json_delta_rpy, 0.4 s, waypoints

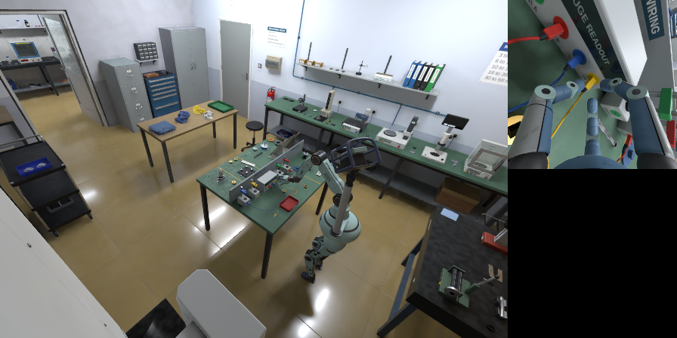R 618 -98 83, 78 -7 -62, 24 -89 40, 28, tips 0 -22 147, 19 11 147, -20 11 147. Base. Camera -149 1499 1551, 45 -66 -61, -80 -59 5

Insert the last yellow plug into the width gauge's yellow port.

{"arm": {"position": {"x": -60.0, "y": 95.2, "z": 12.3}, "rotation": {"roll": -0.5, "pitch": 1.8, "yaw": 26.4}, "thumb": {"thumb_x": 0.0, "thumb_y": -0.1, "thumb_z": -0.7}, "index": {"index_x": -0.3, "index_y": -0.3, "index_z": -0.5}, "middle": {"middle_x": 0.2, "middle_y": -0.1, "middle_z": -0.8}}}
